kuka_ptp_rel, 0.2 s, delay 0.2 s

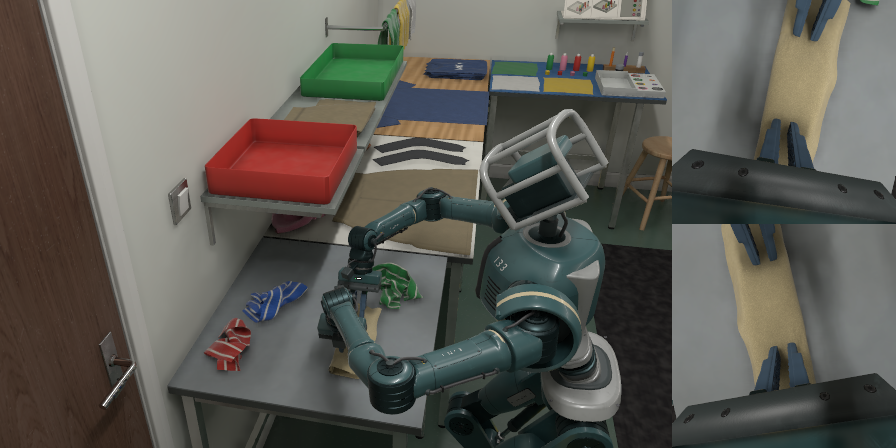R joints 76 32 -79 96 -92 76 -29, 469 -47 35, -1 35 -94, 100 1 0, 12. L joints 87 39 -93 99 -83 68 -31, 468 88 35, 0 -34 -94, -100 -2 0, 12. Torso joints 298. Base. Camera 179 1236 1095, 22 -83 -51, -97 -24 -3

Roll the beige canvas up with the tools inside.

R: PTP_REL {A1 0.39, A2 0.09, A3 0.22, A4 0.30, A5 0.30, A6 0.38, A7 0.26}
L: PTP_REL {A1 0.46, A2 0.26, A3 0.27, A4 0.48, A5 0.30, A6 0.45, A7 0.28}
